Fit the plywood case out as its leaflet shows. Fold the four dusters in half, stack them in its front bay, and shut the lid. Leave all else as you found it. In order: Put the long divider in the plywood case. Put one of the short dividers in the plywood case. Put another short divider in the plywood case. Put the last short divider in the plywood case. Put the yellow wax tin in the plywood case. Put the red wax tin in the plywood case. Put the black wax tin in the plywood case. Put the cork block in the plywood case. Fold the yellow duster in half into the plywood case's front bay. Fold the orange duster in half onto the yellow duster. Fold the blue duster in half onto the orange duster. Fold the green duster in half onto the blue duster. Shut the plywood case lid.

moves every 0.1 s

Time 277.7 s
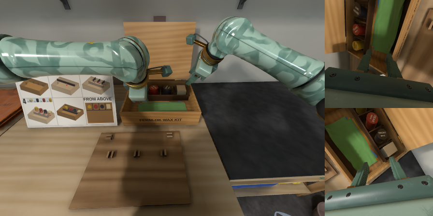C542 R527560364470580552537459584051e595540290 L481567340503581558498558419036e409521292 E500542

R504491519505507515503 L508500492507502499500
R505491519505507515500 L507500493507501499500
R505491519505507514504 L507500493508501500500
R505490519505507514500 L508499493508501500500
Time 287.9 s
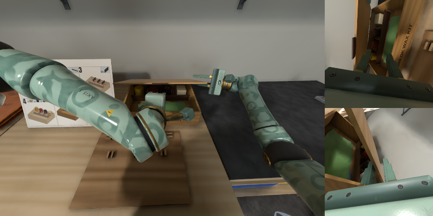C542 R534570373407506536511410543022e585582283 L496567327512543590494590458039e424521296 E500542

R501512493507499495500
R501512494508499495500
R501511494508499495500
R500511494506499495500
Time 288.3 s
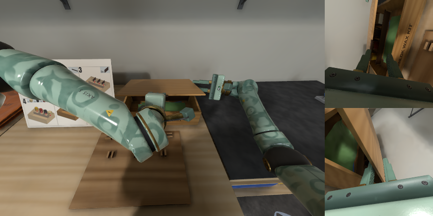C542 R534575371407510535503406533022e585586280 L496567327512543590494590458039e424521296 E500542

R500507495505500496500
R500504497503500498500
R500501498
hold
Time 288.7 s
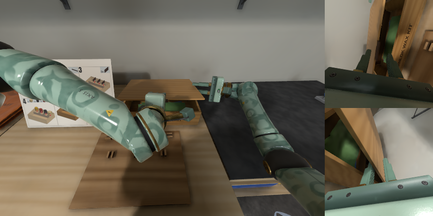C542 R534578370407511535500405530022e585587279 L496567327512543590494590458039e424521296 E500542

R500499499
R500499499501500500500
hold
hold
hold
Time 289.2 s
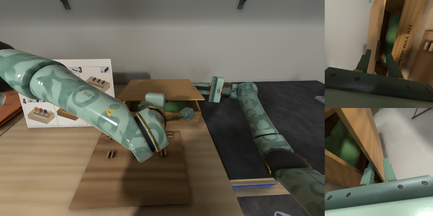C542 R534578370407511535500404529022e585587279 L496567327512543590494590458039e424521296 E500542

L500500501
L500501503
L500501505501500500500
L500502507501500500497
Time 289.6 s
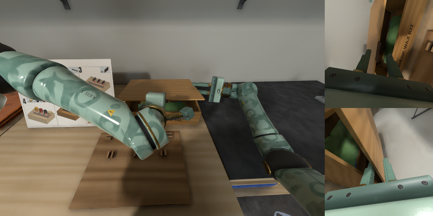C542 R534578370407511535500404529022e585587279 L496568329512542590494591458039e424522296 E500542

L499502509
L499502510
L500502510
L501502510500501500494
